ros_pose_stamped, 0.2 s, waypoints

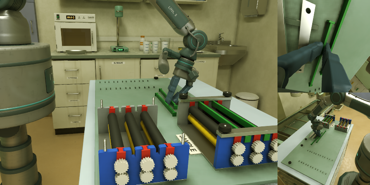R 620 -144 24, -34 4 -94, -94 10 34, 5. Base. Camera 296 -905 296, 24 93 -28, 97 -25 1
pose: {position: {x: 0.6196, y: -0.1442, z: 0.0243}, orientation: {x: 0.660, y: -0.732, z: -0.127, w: 0.114}}
gripper: {position: 0.0047}
base: {forward: 0.0000, left: 0.0000, turn_left: 0.000}

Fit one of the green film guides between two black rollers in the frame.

pose: {position: {x: 0.6190, y: -0.1445, z: 0.0547}, orientation: {x: 0.659, y: -0.732, z: -0.126, w: 0.114}}
gripper: {position: 0.0000}
base: {forward: 0.0002, left: -0.0002, turn_left: 0.000}
